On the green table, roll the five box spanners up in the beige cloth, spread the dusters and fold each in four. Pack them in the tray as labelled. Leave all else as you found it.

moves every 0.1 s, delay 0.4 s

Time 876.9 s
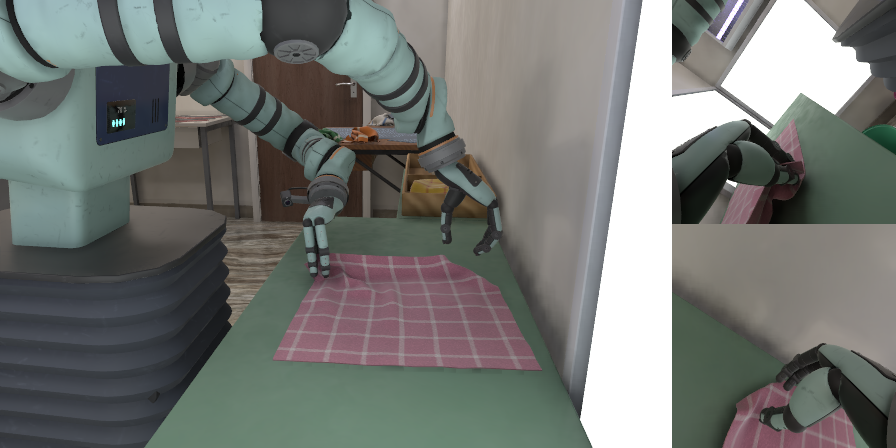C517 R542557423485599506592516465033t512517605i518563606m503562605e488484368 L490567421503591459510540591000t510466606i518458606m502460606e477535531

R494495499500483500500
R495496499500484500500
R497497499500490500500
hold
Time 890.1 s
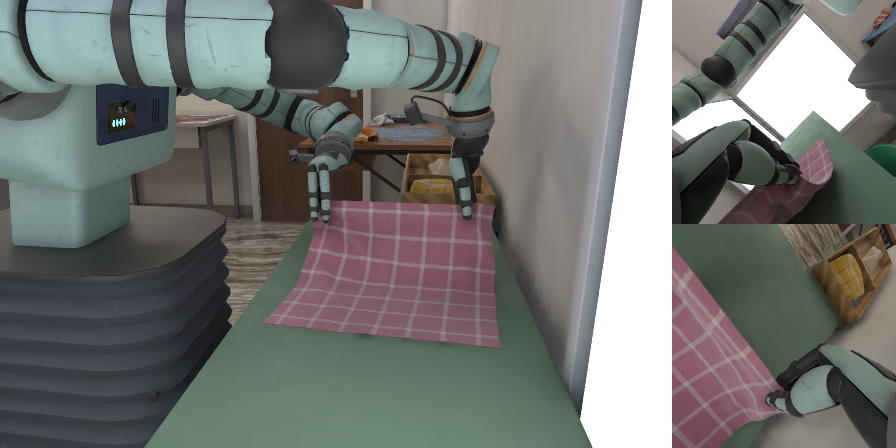C517 R546548427509589455517543589000t516533605i518546605m504539606e488492375 L491551435495588453509547588000t510466606i518459605m501459606e474521544

R500498499500500499500
R499498499
hold
R499499500 L498499500
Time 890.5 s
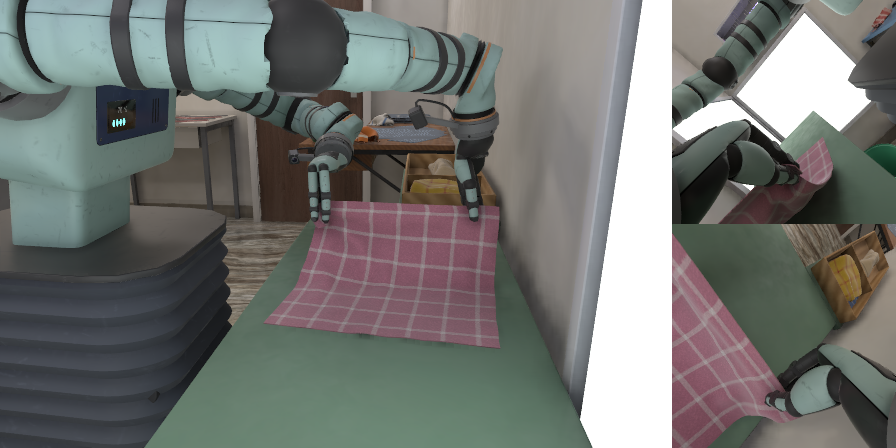C517 R548549426511589456516542589000t515533605i518546605m504539606e488493375 L491551435495588453509547588000t510466606i518459605m501459606e474521544

R499502504 L499502506
R498506508501500499500 L500504512500501500500
R498507511 L501505515
R498507511501501499500 L501506515500501499500
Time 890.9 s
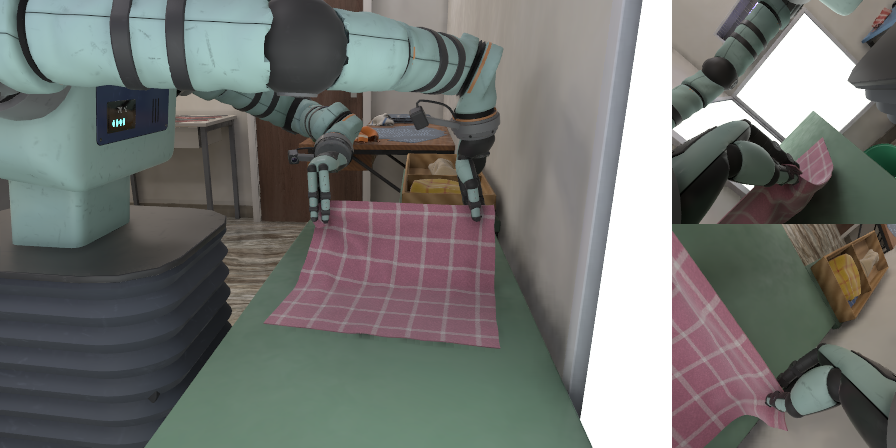C517 R548549427512589456516542589000t515533605i518546605m504539606e488493375 L490551435495588453509547588000t510466606i518459605m501459606e474521544

R498507509 L500507512
R499507507501500498500 L500507510500501500500
R499508507 L500507509500502500500
R499508506501500498500 L500507509499502500500
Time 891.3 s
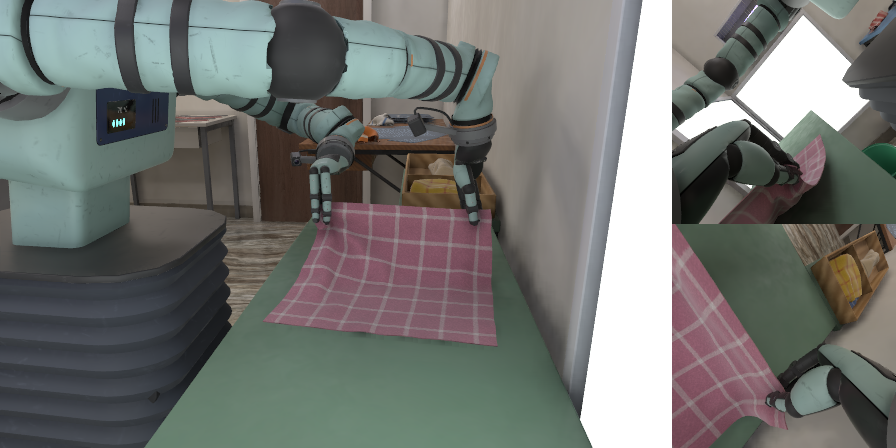C517 R548552431512589457517541590000t515533605i518546605m504539606e488495379 L491553440494588453510547588000t510466606i518459605m501459606e469521548

R499508507 L501507510
R499507507500500498500 L500507510500501500500
R499507506500500498500 L500507508500502500500
R499507505501500498500 L500507507
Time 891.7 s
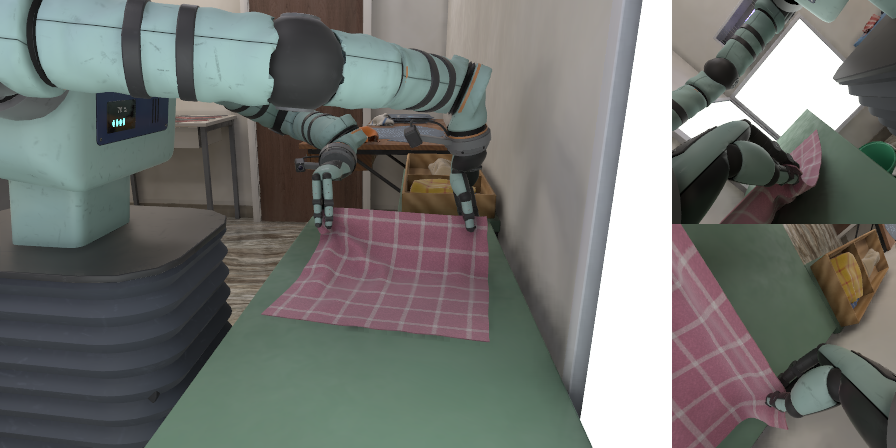C517 R548556434514589457518540590000t515533605i518546605m504539606e488497382 L492557445493588453513548587000t510466606i518459605m501459606e465523549

R499507504501500498500 L500507507499501500500
R498507504501500498500 L500508506499502500500
R498507504 L500507506
R499507504500501498500 L500507506500501500500
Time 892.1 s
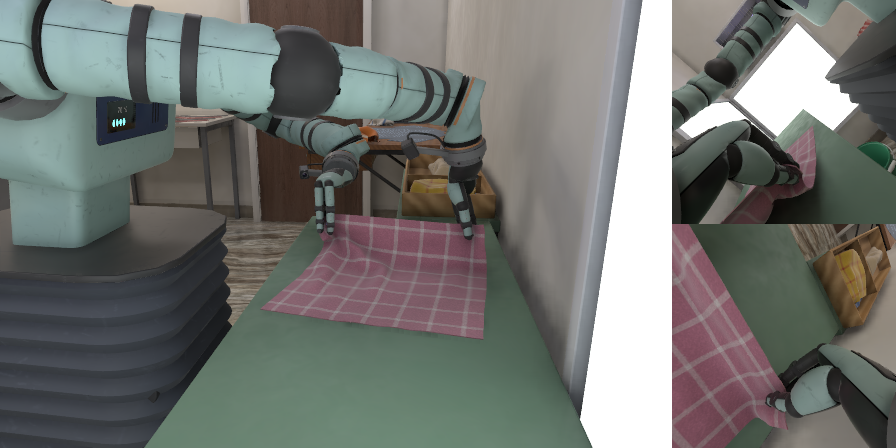C517 R548560438516589458519539590000t515533605i518546605m504539606e487500386 L492560449492587452514549586000t510466606i518459605m501459606e462525550

R499506504 L500506506
R499504503 L500504504
R499503502 L500504504
R499503502 L499503503
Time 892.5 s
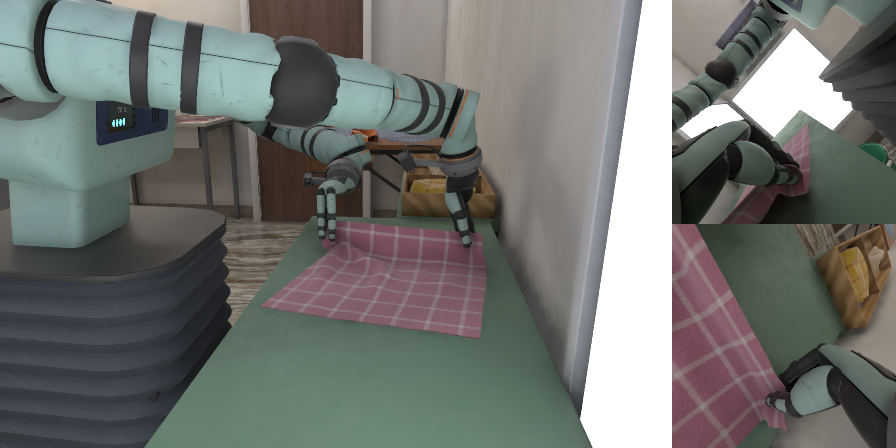C517 R549564440518589459520538590000t515533605i518546605m504539606e486502388 L493564453491587451516550585000t510466606i518459605m501459606e460527550

R498501501 L499501502
hold
hold
hold
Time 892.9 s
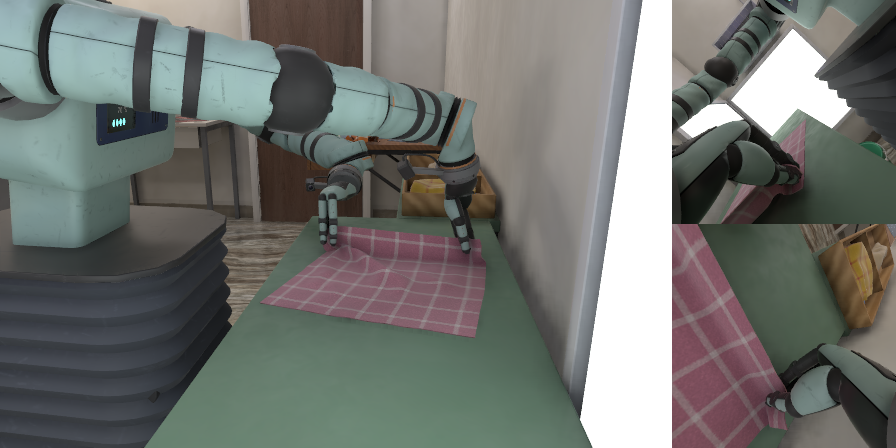C517 R549567442519589458521538590000t515533605i518546605m504539606e485504391 L493567455491587451516550585000t510466606i518459605m501459606e458528551

hold
R499499500503500501500m500500499
R500499501506501501500t498501500i500499500m500502500
R500499501507502501500t498497500i500504500m500509500
R500499500507502501500t498499500i500501500m500507500
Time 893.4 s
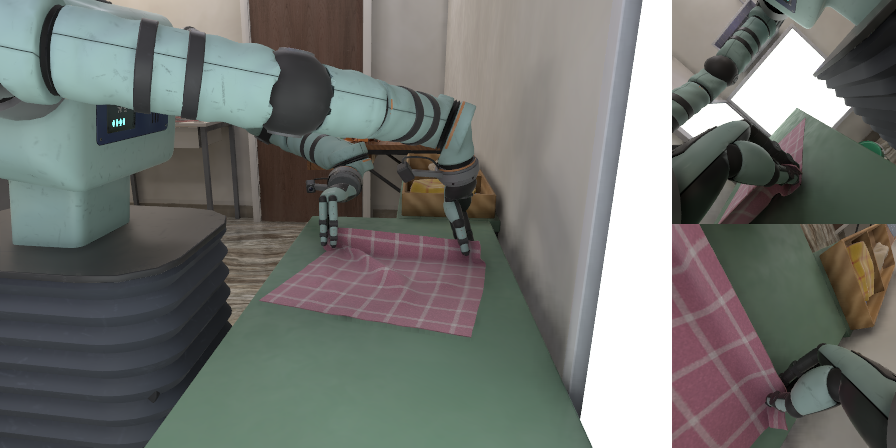C517 R549567442519589458521538590000t515533605i518546605m504539606e485504391 L493568455491587451516550585000t510466606i518459605m501459606e458528551

R500499500507501501500t498494500i500506500m500510500
R500499501507501501500t499498500i500501500m500503500
R500499502509502501500t500494500i500506500m500507500
R500499502511502501500t500498500i500502500m500502500e501503492
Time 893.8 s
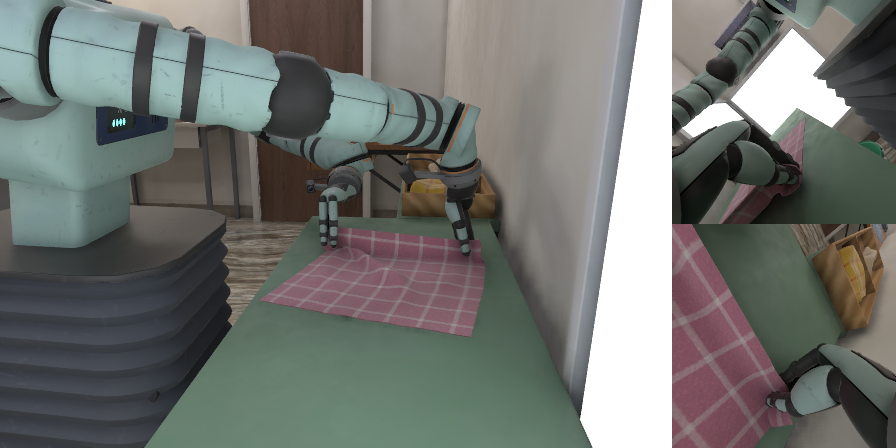C517 R550568443516593467523529593003t513531605i518548605m504546605e485505389 L493568455491587451516550585000t510466606i518459605m501459606e458528551

R500498502511502500500t500494500i500507500m500506500
R501498501511502500500t500498500i500501500m500501500
R501499501511502500500t500494500i500506500m500506500
R501499502511502500500t500495500m500505500
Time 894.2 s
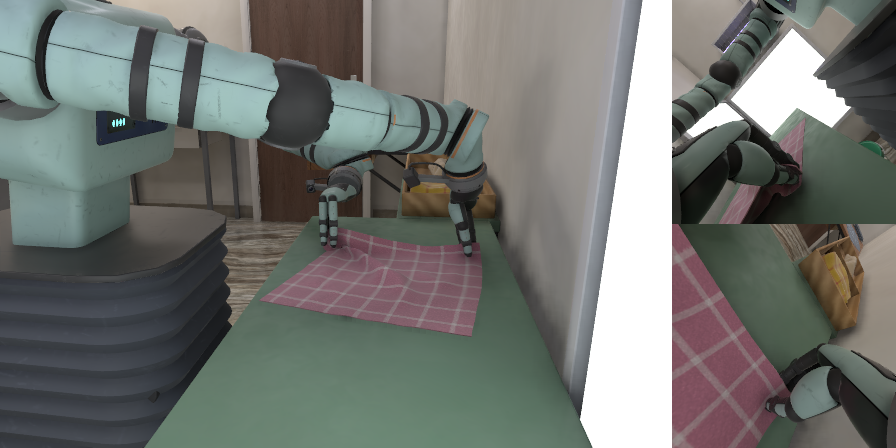C517 R550568445514596477524519595012t513527605i518552605m504552605e485507386 L493568456491587451516550585000t510466606i518459605m501459606e458528551

R500498502510502500500
R500497501509502500500i500502500
R500497501508501500500
R500497502508502501500
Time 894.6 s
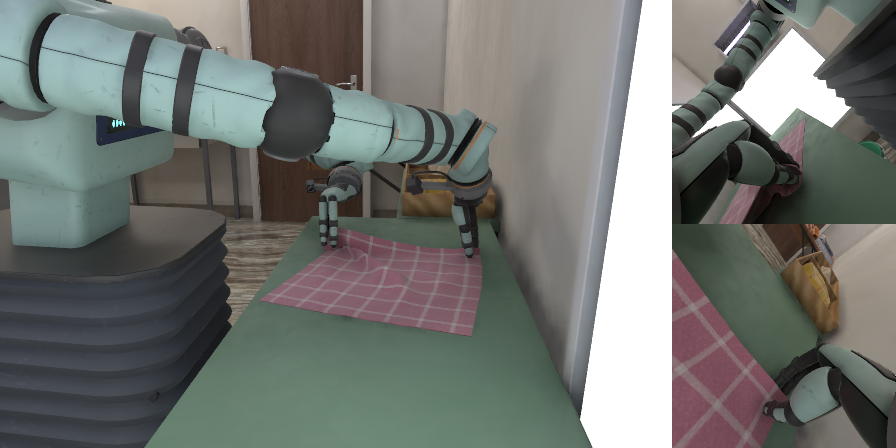C517 R551568447513599495527501596024t512521605i518558605m503558605e485510382 L493568455491587451516550585000t510466606i518459605m501459606e458528551

R500498502508502501500
R500496501508502500500
R499489500506504502500
R498483500503505503500
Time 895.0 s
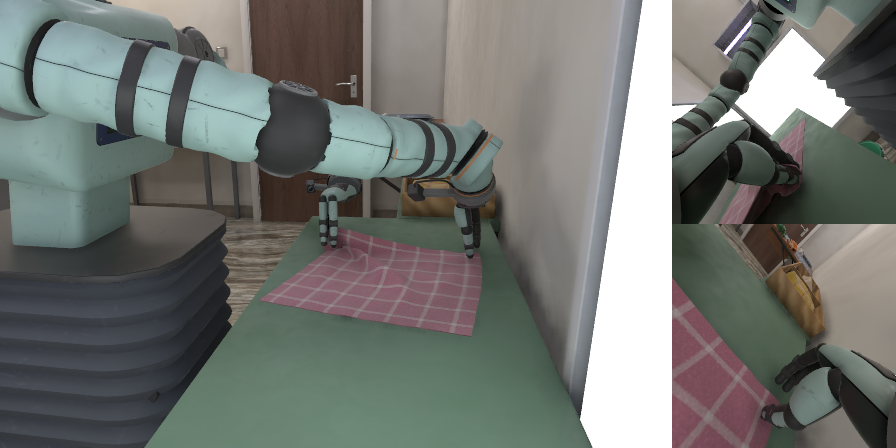C517 R552568448512599507530489595028t512520605i518560605m503560605e484513380 L493568455491587451516550585000t510466606i518459605m501459606e458528551

R498480500502506504500
R497479499501507504500t500499500i500501500m500501500
R489483493500510503500
R479489486498513502500t500498500i500501500m500501500
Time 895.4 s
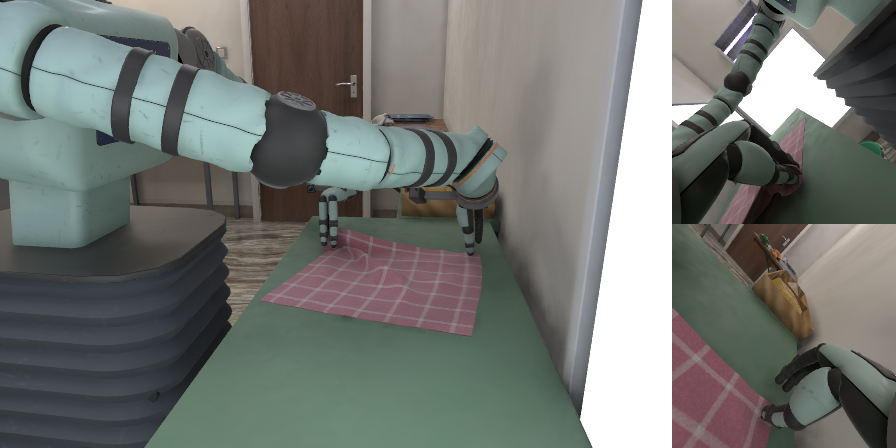C517 R553564449510598515536482592028t512520605i518560605m503560605e485513377 L493568455491587451516550585000t510466606i518459605m501459606e458528551

R474492483498514502500i500501500m500501500
R472493482498515503500t500498500i500501500m500502500e500475470
R473492483498515503500i500501500
R474492484498515503500t500498500i500502500
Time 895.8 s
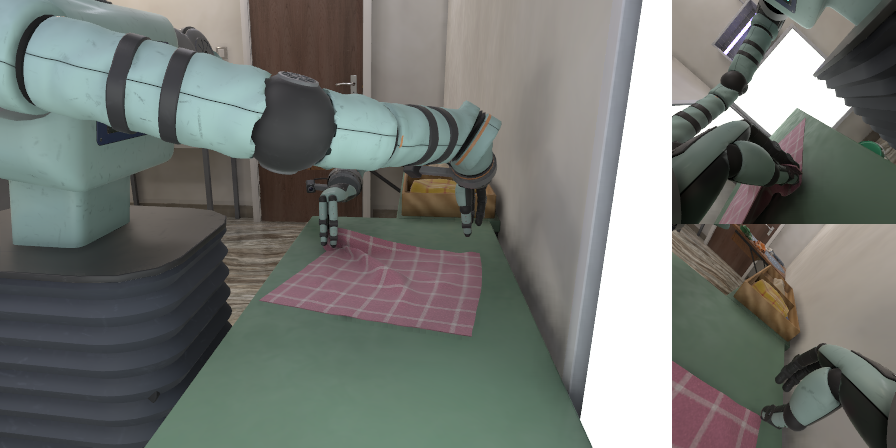C517 R548558447508599513551484585030t512519605i518561605m503560605e486507366 L493568456491587451516550585000t510466606i518459605m501459606e458528551

R474493483497515503500m500501500
R475492482497515503500t501498500m500501500
R475492483497515503500i500501500m500501500
R477493484497514502500
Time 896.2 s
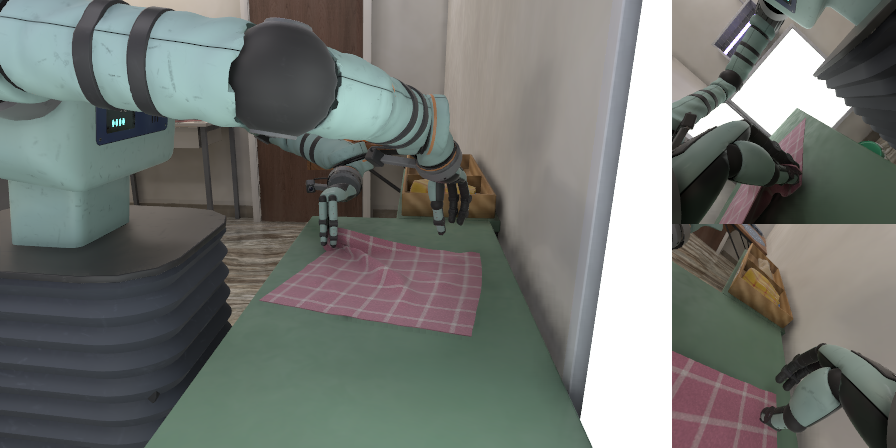C517 R538555440507599510567488573033t512517605i518562605m503562605e485498354 L493568455491587451516550585000t510466606i518459605m501459606e458528551

R485495490498509501500
R495497496499503501500
R499499499
hold
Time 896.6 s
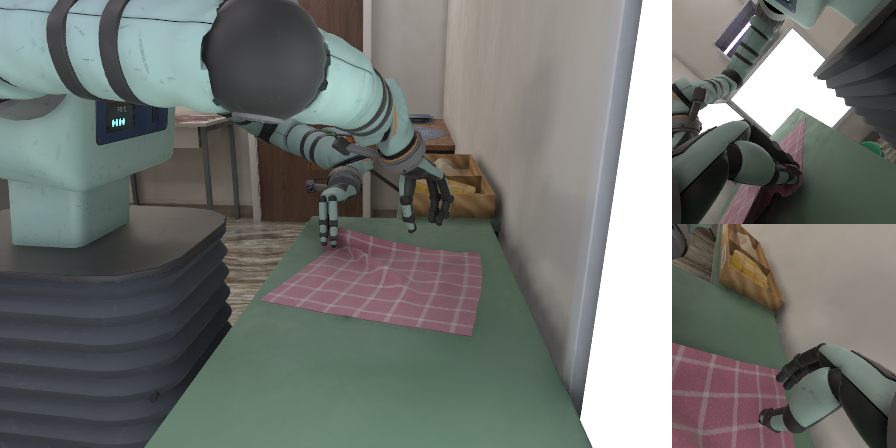C517 R527552432505600504584493554036t513515605i518563605m503563605e484495347 L493568455491587451516550585000t510466606i518459605m501459606e458528551

hold
hold
R487501496500507500500
R476504492500515501500
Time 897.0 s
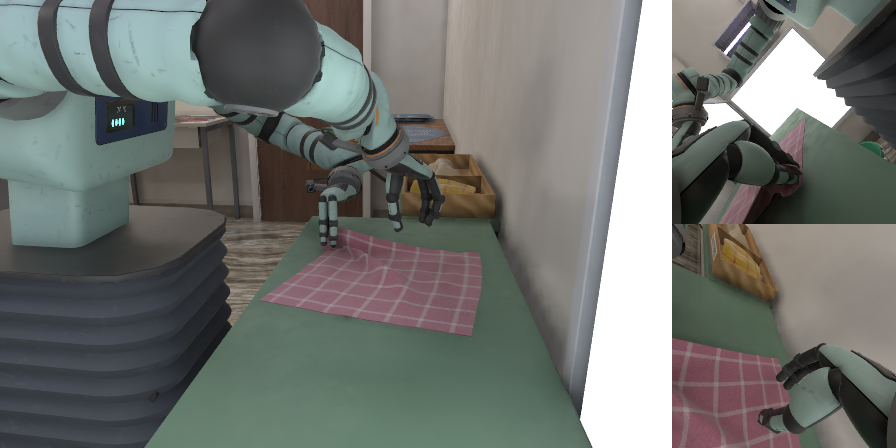C517 R526552431504600503586495552036t513515605i518564605m503563605e484494347 L493568456491587451516550585000t510466606i518459605m501459606e458528551

R472505491500517501500
R472506492499517501500
R473506492499517501500
R473506492499518501500
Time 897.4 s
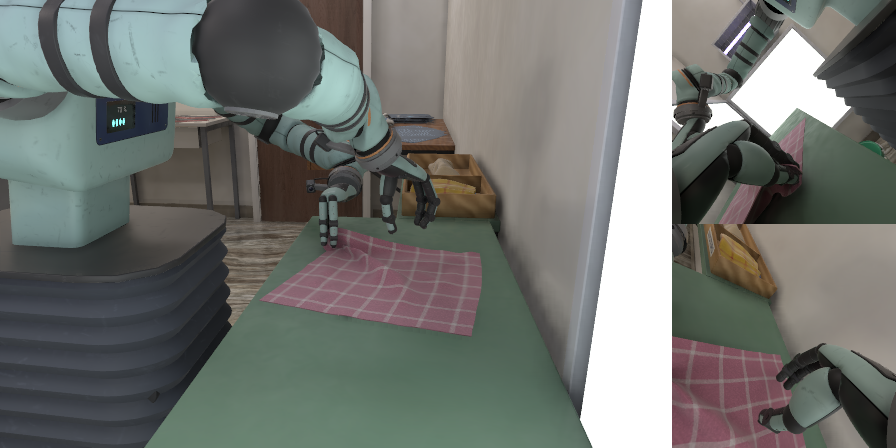C517 R520553429504600503591495542036t513515605i518564605m503563605e483495346 L493568455491587451516550585000t510466606i518459605m501459606e458528551

R472506492499518501500e504499511
R472506491499517501500
R473505491499517501500
R473506492499517502500
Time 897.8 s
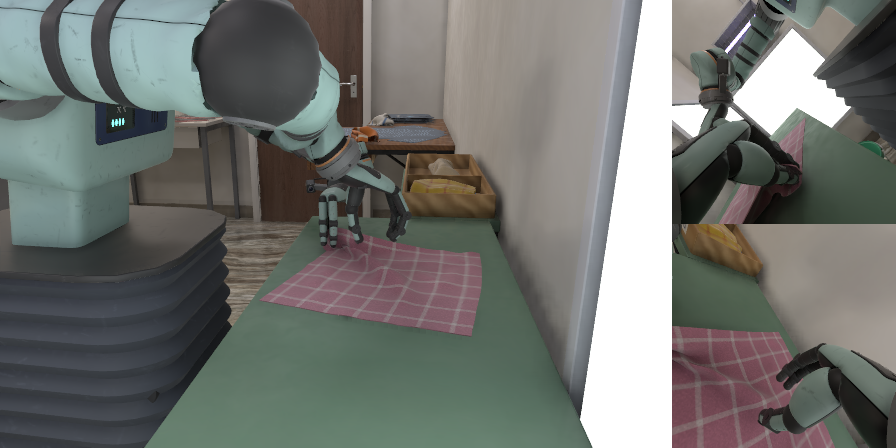C517 R509556426503600502599496516036t513515605i518564605m503563605e484497348 L493568456491587451516550585000t510466606i518459605m501459606e458528551

R480508495499513501500
R487510498499509500500
R490511498499508501500
R491511498500508501500
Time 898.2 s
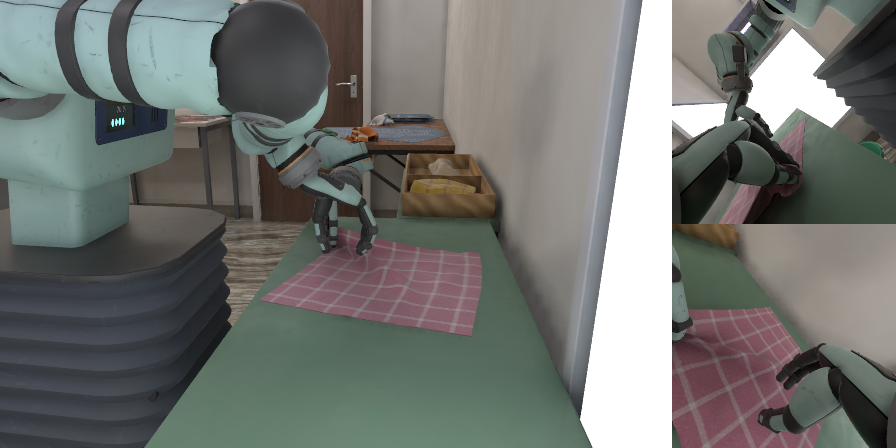C517 R497560422502600501600498490036t513515605i518564605m503563605e485497353 L493568455491587451516550585000t510466606i518459605m501459606e458527551

R491510498500506500500
R490508501500504500500e491543496
R492506501500504500500e471589484
R498504496500504500500e471572486
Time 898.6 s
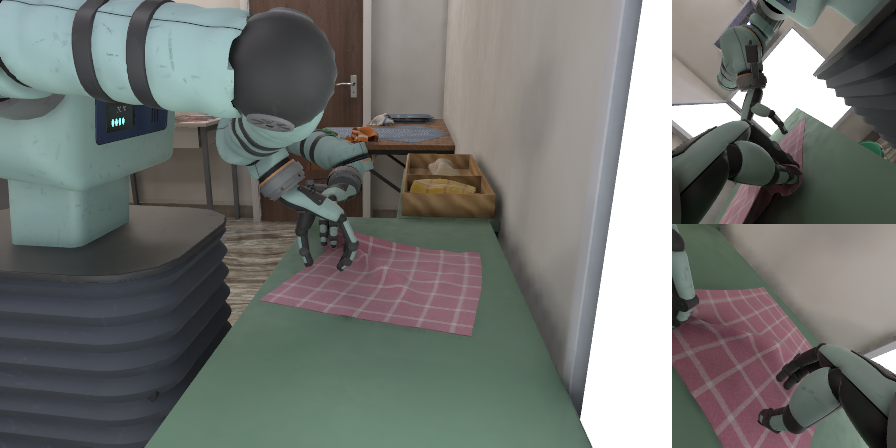C517 R492566421501600500597499476036t513515605i518564605m503563605e486499358 L493568455491587451516550585000t510466606i518459605m501459606e458527551

R500501495500502499500e486528495
Re496506499
hold
hold
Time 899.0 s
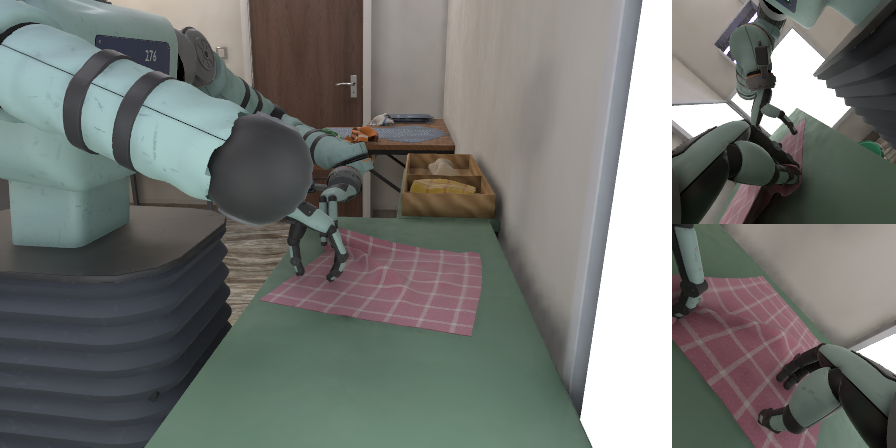C517 R490568421501600500596499471036t513515605i518564605m503563605e478523355 L493568455491587451516550585000t510466606i518459605m501459606e458528551

hold
R499499499
R499500499
R498501499
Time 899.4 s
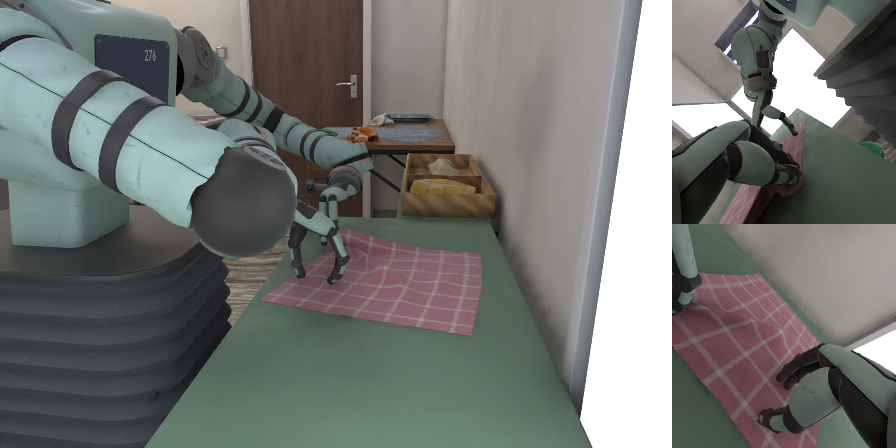C517 R490568421501600500596498471036t513515605i518564605m503563605e477525354 L493568456491587451516550585000t510466606i518459605m501459606e458528551

R498501500
R499500500
R499501499
hold
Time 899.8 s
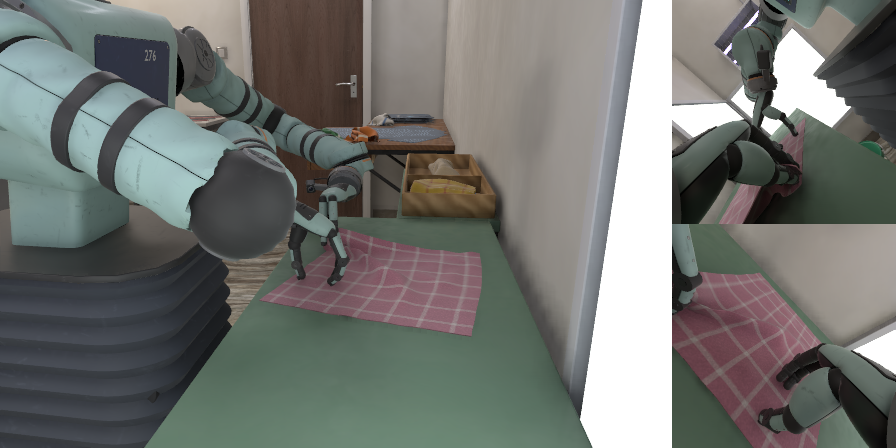C517 R490569421501600500596498471036t513515605i518564605m503563605e477525354 L493568455491587451516550585000t510466606i518459605m501459606e458528551

hold
L500498500500501500500
L501498502499502500500
L502497504499502500500
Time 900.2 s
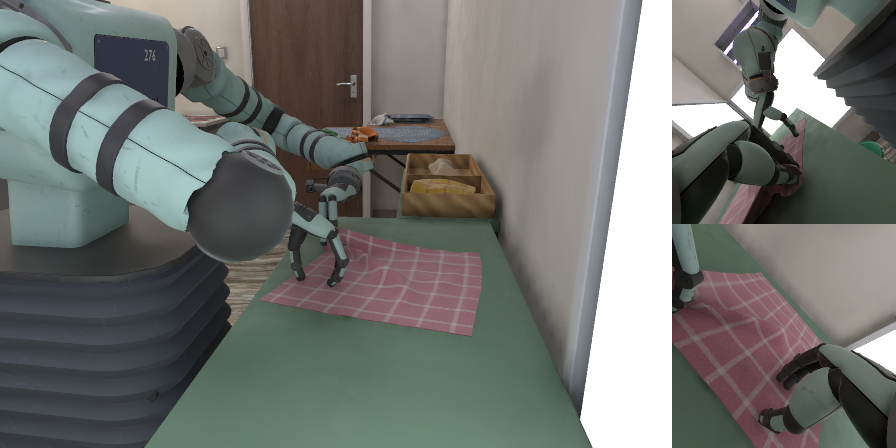C517 R490569421501600500596499471036t513515605i518564605m503563605e477525354 L493568456491587451516550585000t510466606i518459605m501459606e458528551

L502497504499502500500
L502497504499503500500
R499500499 L502498504499503500500
L502498504499502500500
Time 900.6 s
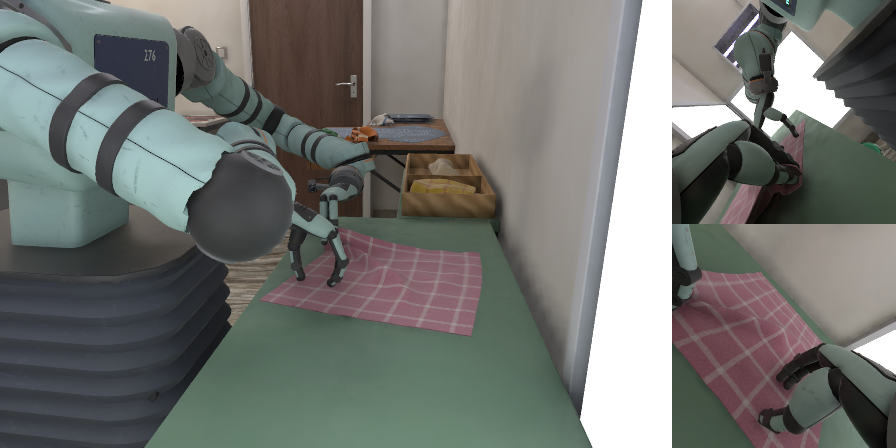C517 R490569421501600500596499471036t513515605i518564605m503563605e477526354 L494567457489586450518551584000t510466606i518459605m501459606e458528551

L501498504499502500500
Rt500500499 L501498504499502500500
L502499503499502501500
L502499503500502500500
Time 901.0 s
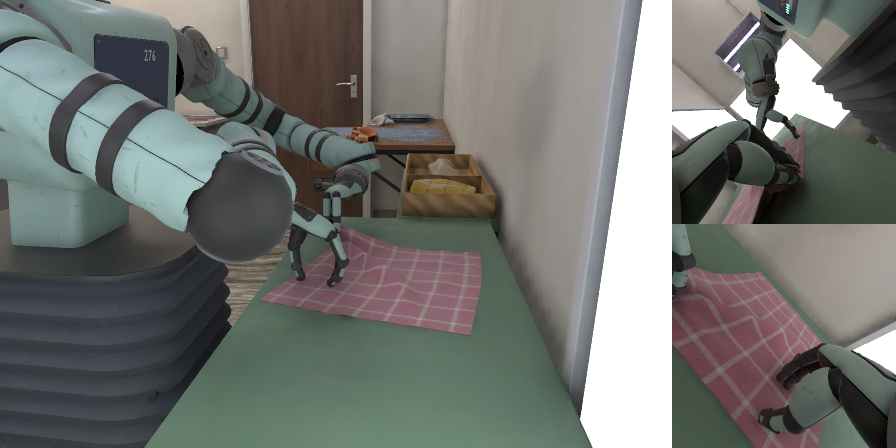C517 R490569421501600500596499471036t513515605i518564605m503563605e477525354 L495567459487585449521553582000t510466606i518459605m501459606e459528550

L501499503500502500500
L501499503500502500500
Rt499499501 L501500503500503500500
R499500499t498499501 L501500503499503500500
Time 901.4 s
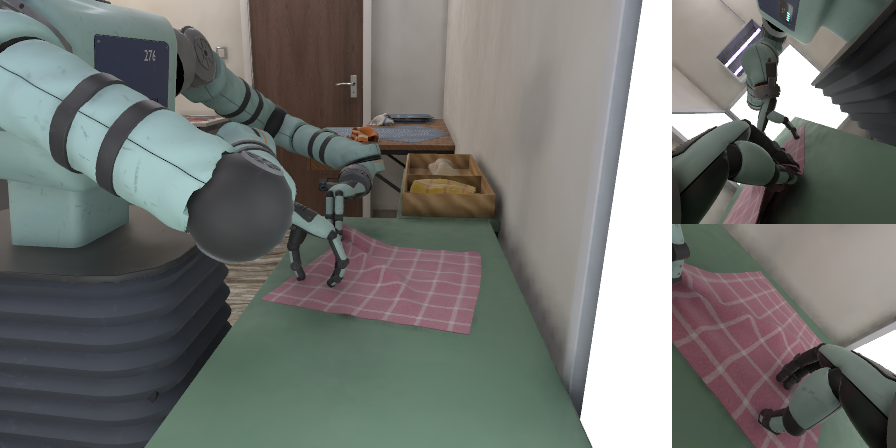C517 R490569421501600500596499471036t514515604i518563605m503563605e477526354 L496567461485584448524554581000t510466606i518459605m501458606e459528550

Rm500501500 L502499503
R498501499 L501499503500501500500
hold
Rt497499500
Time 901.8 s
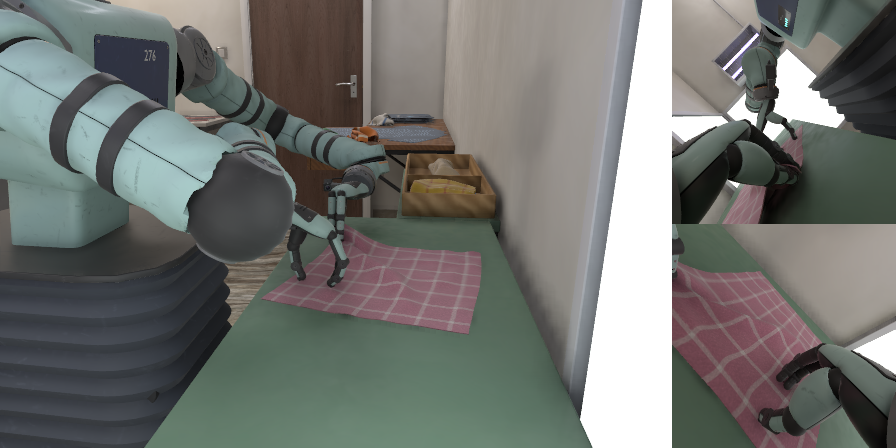C517 R490569421502600500596498471036t514515604i518564605m503563605e477526354 L497567462483584448527555579000t509465605i518459605m501458607e460528549

R499500499
hold
R499501499t497498500
Rt497498500 L500498500503500499500t505479492i498512495m503509495
L500499501507500498500t504488496i499506498m503505497
Rt496498500 L500500502509500497500t504499499i499497500m502499498
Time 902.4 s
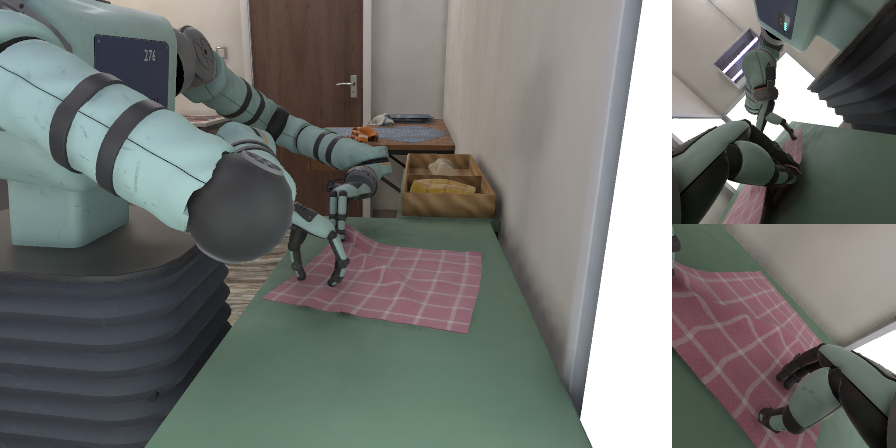C517 R490569421501600500596499471036t514515604i518564605m503564605e477526354 L497567463482584448528555579000t509465605i518459605m501457607e461528549

L501499502510499496500t503506500i499491501m501495499
L500499502510499497500t505503499i499495500m501500497
L500500502510500497500t504505499i498493500m501498498
L500499502510500496500i499496500m500498499
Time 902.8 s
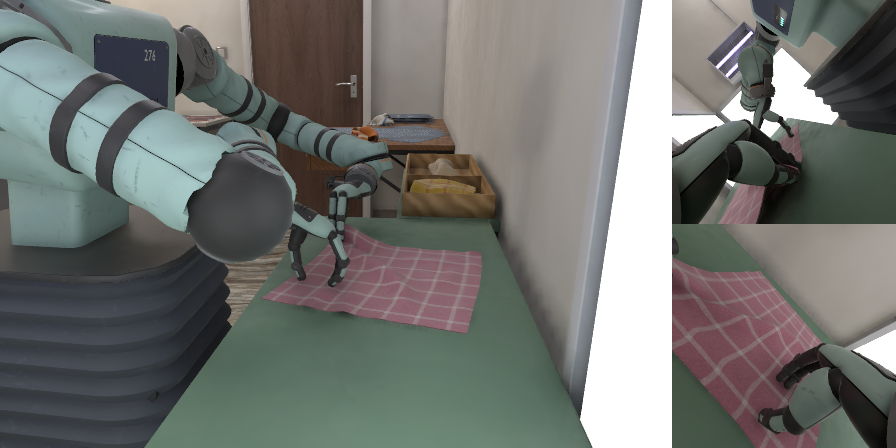C517 R490569421501600500596499471036t513515604i518564605m503564605e477526354 L498568463484588455529547583000t509465605i519459605m503454608e462526550

Rm500499500 L500498502511500496500t500506500i500494500m500495500
L500498503512500496500t499505500i500495500m500495500
Rt499499501 L500497502512500496500t499506500i500494500m500494500
L500497502512500496500t500505500i500495500m500494500
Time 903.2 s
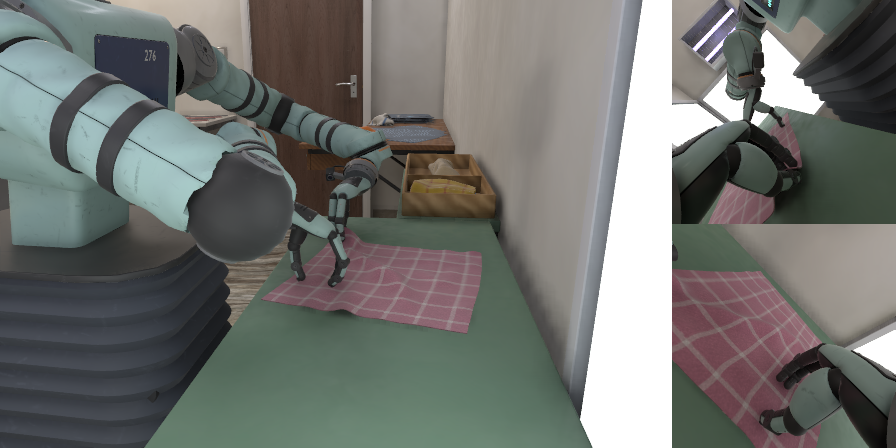C517 R490569421501600500596499471037t512515604i518564605m503564605e477526354 L498569465490595469531533589006t514470604i517451605m504452605e464521551

L499498503512500496500t500507500i500493500m500492500
L500498503511500496500
R498501499t500498500 L500498503508500497500
L500498503507500498500
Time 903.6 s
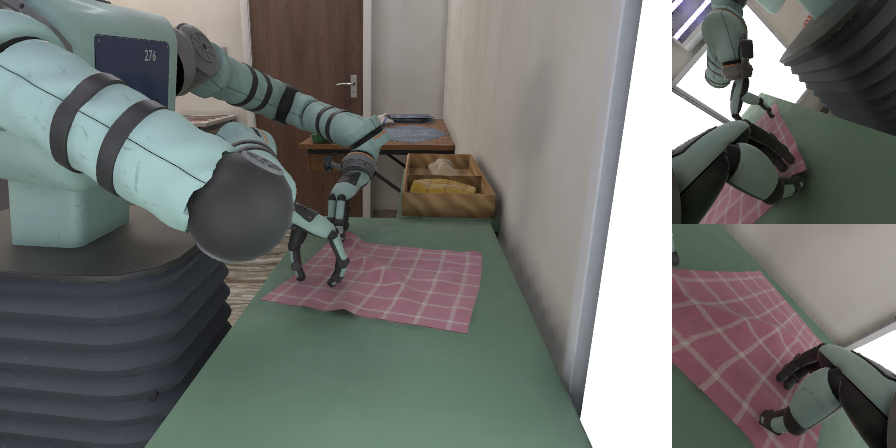C517 R490569421501600500596499471036t512515605i518564605m503563605e477525354 L499568467496599487532514594019t513476604i517444605m504445605e468515551

L500497503507500498500
L500497503506500498500
Rt500498500 L501497503506500498500
L501493503504498498500
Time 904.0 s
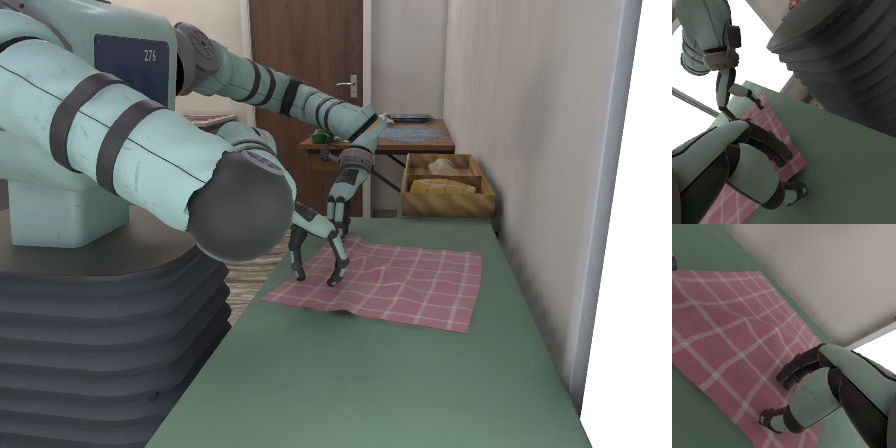C517 R490569421501600500596499471036t512515605i518564605m503563605e477525354 L499568470500600501532499595029t513481604i517439605m504439605e471512550

L500487502501494500500
L500482502499492501500
Rt501498500 L500481503498491500500
L499486502498494500500
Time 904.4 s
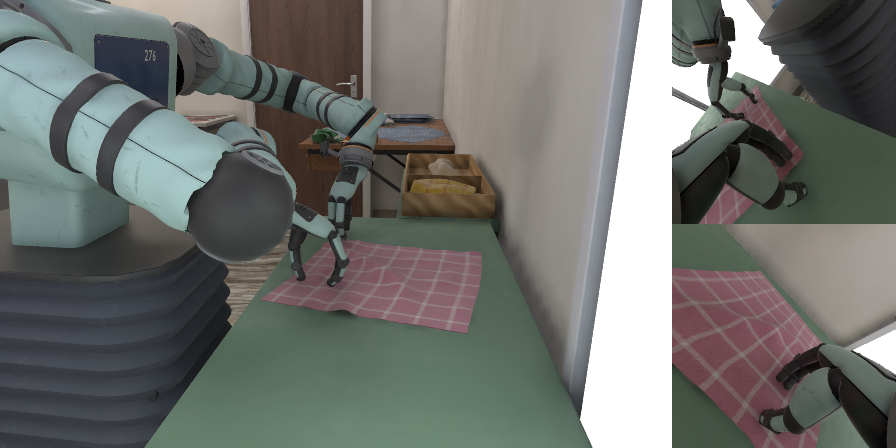C517 R490569421501600500596499471036t512515605i518564605m503563605e477525354 L500567471503600509531490595030t513481604i517439605m504439605e472509550

hold
L500498499500499500500
hold
Rt501497501m500501500 Lt500502500i500499500
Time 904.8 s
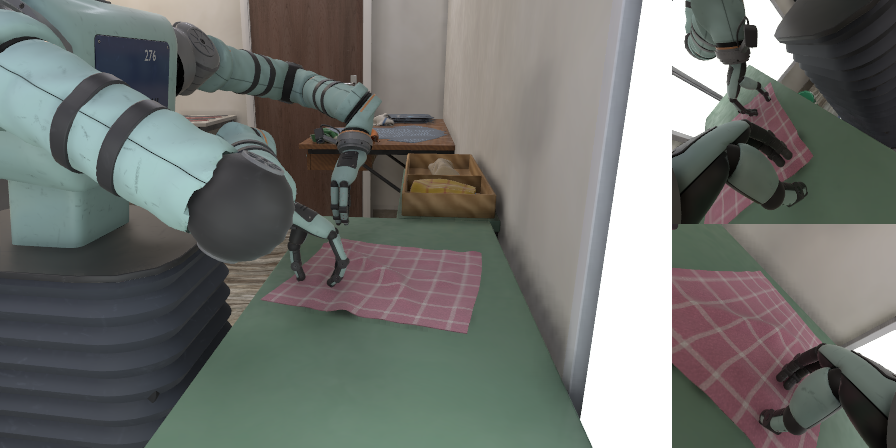C517 R490569421501600500596499471036t512515604i518564605m503563605e477526354 L500560473502600507520493598030t513481604i517439605m504439605e470504553

R499498498 L501497497499496500500
R501494496i500501500 L505496494498489500500m500499500
R502491495 L507495492498485500500i500499500
R502489495t500501500 L507494492498483500500m500499500
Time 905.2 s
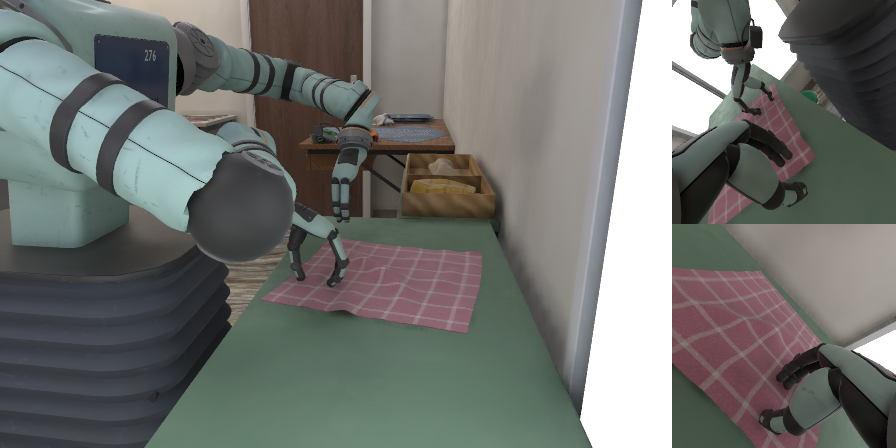C517 R490569421501600500596499471036t512515604i518564605m503563605e477525354 L501560473502600507519493598030t513482604i517439605m504439605e470504553

R502489495500501500500m500501500e501496497 L508494492498483500500t500502500i500498500m500498500
R502490495t500501499e498502497 L508495492498484499500t500501500i500499500m500499500
R502490495i500501500e501495496 L508495492498484499500t500502500i500498500m500498500e503498498
R502490495e508480497 L508494492498483500500i500499500
